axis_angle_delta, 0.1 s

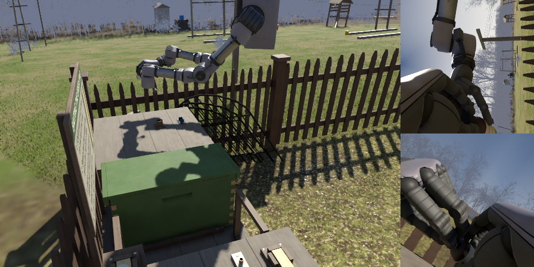R 714 -21 242, 46 47 -75, 62 43 65, 26, tips 15 26 124, 22 67 125, 5 67 125, -12 43 55, -28 40 51. L 682 4 252, 73 -57 -37, 33 77 -54, 13, tips 16 -33 124, 22 -60 125, 5 -62 125, -12 -43 56, -28 -40 51. Base. Camera -51 1675 783, 20 -86 -47, -98 -22 -1

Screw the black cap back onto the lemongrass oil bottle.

right position: 0.1 0.0 0.0; rotation: -0.76 0.55 0.35 10.1; gripper: 1.1; thumb: 0.5 3.7 -1.6; index: -0.2 -2.0 -0.7; middle: 0.0 -1.8 -0.8; ring: 0.0 0.0 0.0; little: 0.0 0.0 0.0
left position: 0.2 0.1 0.0; rotation: 0.74 -0.56 -0.38 25.2; gripper: 0.0; thumb: 0.4 -3.4 -1.7; index: -0.1 1.5 -0.6; middle: 0.0 1.9 -1.0; ring: 0.0 0.0 0.0; little: 0.0 0.0 0.0
